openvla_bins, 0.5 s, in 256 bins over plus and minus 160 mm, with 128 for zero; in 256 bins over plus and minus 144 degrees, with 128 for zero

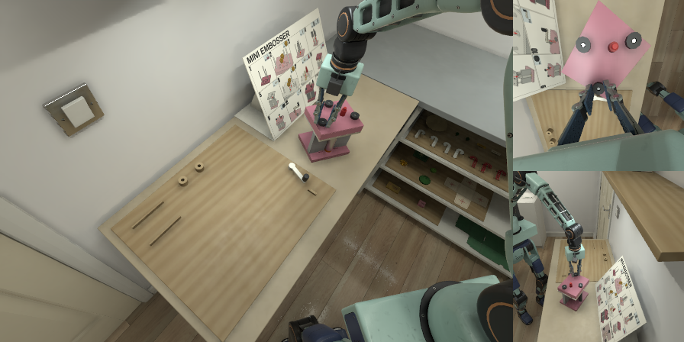R 200 -156 801, -4 55 84, 91 36 -19, 24. Base. Camera 743, 4 -56 -83

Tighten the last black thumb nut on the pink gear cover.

128 128 128 125 158 172 0 128 128 128
